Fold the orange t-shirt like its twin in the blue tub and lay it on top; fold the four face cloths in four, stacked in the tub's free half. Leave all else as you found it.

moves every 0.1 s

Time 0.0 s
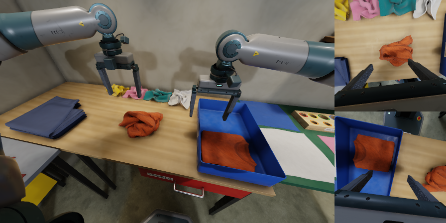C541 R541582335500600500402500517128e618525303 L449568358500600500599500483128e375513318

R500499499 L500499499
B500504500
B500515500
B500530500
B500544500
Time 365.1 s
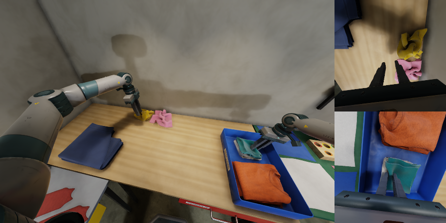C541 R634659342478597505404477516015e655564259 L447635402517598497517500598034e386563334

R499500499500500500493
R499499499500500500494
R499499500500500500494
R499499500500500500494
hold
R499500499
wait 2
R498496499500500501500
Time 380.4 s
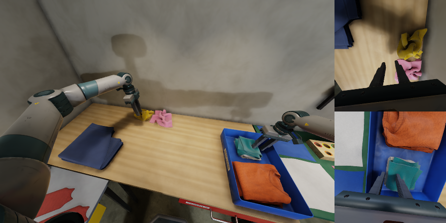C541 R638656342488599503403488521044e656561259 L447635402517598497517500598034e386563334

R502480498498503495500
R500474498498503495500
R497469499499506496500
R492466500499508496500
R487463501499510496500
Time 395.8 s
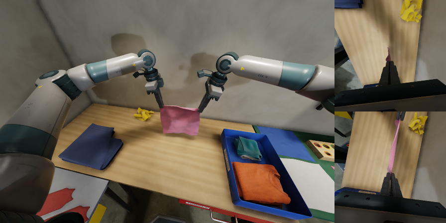C541 R543599366480598507517496599004e620537304 L490600376522598500517497598003e399548340

hold
hold
hold
hold
hold
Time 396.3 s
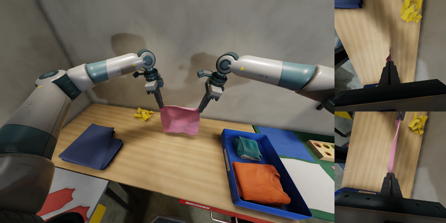C541 R543599366480598507517496599004e620537304 L490600376522598499517497598003e399548340

hold
hold
hold
hold
hold
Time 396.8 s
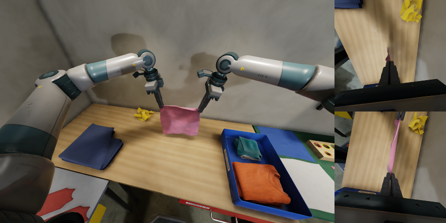C541 R543599366480598507517496599004e620537304 L490600376522598499517497598003e399548340

hold
hold
hold
hold
hold
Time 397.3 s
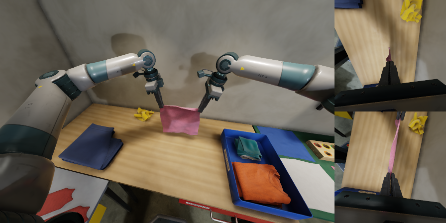C541 R543599366480598507517496599004e620537304 L490600376522598499517497598003e399548340

R500505498502501500500 L499505498502500500500
R500512498504501499500 L499512498504500500500
R500521496505500499500 L499521496506500500500
R500525493506500499500 L499525494506500499500
R499525488505500499500 L498524488505500499500
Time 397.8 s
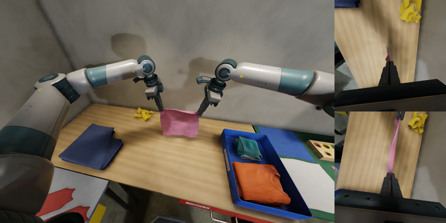C541 R543606365481597513517491598004e622540304 L490606375522597505518491598003e397551340

R498522482505500499500 L497522482504500499500
R496519476 L496519476504500499500
R496519471503500500500 L495519471
R495520469 L494520469502500500500
R495523470 L495523469
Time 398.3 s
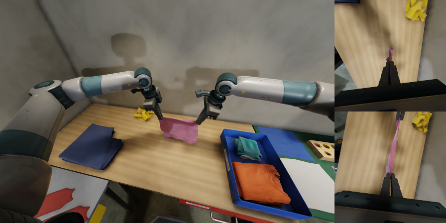C541 R541615356481597517517486598004e626544301 L488615366523597509518486598003e391556337

R496526470 L495525470
R496528471500500500500 L495527471
R496528471 L495528471
R495526470 L495527470
R495525469 L494526469
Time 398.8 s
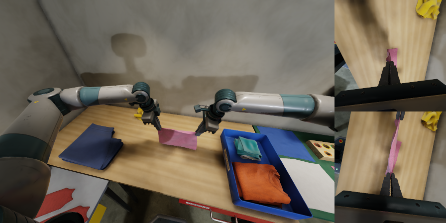C541 R539626345481597518517486598004e629550299 L486626355523597509517486598003e387562334

R495524468 L494524468
R495525466e503514498 L494524466
R495524465 L494523465e494514495
R495522466 L494522466
R495519469 L495518469
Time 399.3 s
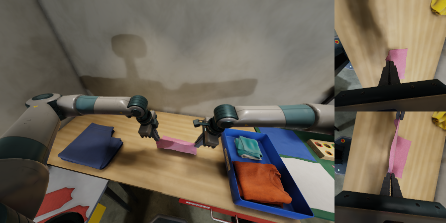C541 R537634332481597518517485597004e630554298 L484634342523597510517486598003e383566332

R496515475 L496515475
R497511481 L497511481
R499506488 L498506489
hold
hold
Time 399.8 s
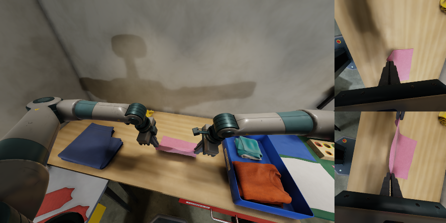C541 R536638326481597517517486598004e630558298 L483637336523597509518487598003e382569331

hold
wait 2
R502499499494503500500 L502500504495502503500
R504499500488505500500 L504500511489504505500
R506499503482507501500 L508499519484506507500
R507499506480507501500 L510498526482507507500
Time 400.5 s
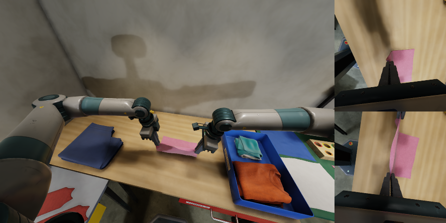C541 R537638327481598506522498598004e630557298 L484638340518598497522499597003e386568334

R507500510482506501500 L511499528483506506500
R507501514485504501500 L510501527486504505500
R507504519487502501500 L508504526489502505500
R507508524488501501500e487505511 L507508525490502505500
R507511526488501501500 L506511525490502505500
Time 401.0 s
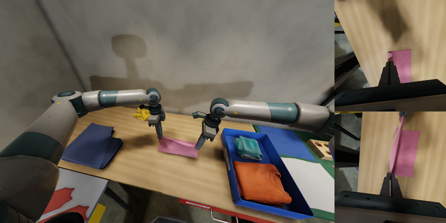C541 R540639334480597486526519595004e627558301 L488639351511597477527519594003e399568340

R507513527489501501500 L506513524490502505500
R507514525489500501500 L506514522490501505500
R506515522490500501500 L506515520491501505500
R506516520490499500500 L505517519491501505500
R505518518490499500500 L505518518492501505500
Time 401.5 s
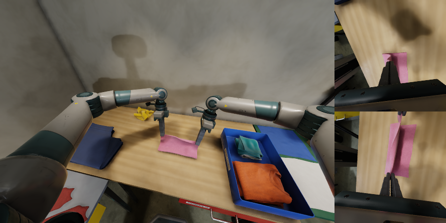C541 R542645343478593471525534591004e619563306 L490646360504593463527534590003e412571343

R505519517490499500500 L504520517491501505500
R505522515490500501500 L504522515491501505500
R504525513490500501500 L504526513491501505500
R504530511491500502500 L503529511492500504500
R503529508491500502500 L503529509492500503500
